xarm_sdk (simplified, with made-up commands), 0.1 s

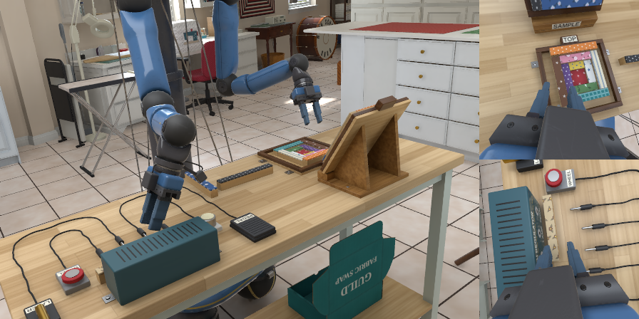R 515 -576 86, -9 -46 -88, -98 18 0, 32. L 448 210 110, 48 -32 -82, -56 -83 0, 37. Camera 1307 -1098 585, -64 68 -36, 74 66 -8
right.set_servo_cartesian([514.8, -575.9, 86.2, -180.0, -28.0, -100.6])
right.set_gripper_position(291)
left.set_servo_cartesian([448.4, 210.2, 110.1, -179.8, -35.0, -34.3])
left.set_gripper_position(336)

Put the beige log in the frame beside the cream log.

right.set_servo_cartesian([515.7, -582.0, 85.8, -180.0, -28.2, -101.5])
left.set_servo_cartesian([448.1, 210.2, 110.2, -179.8, -35.0, -34.3])
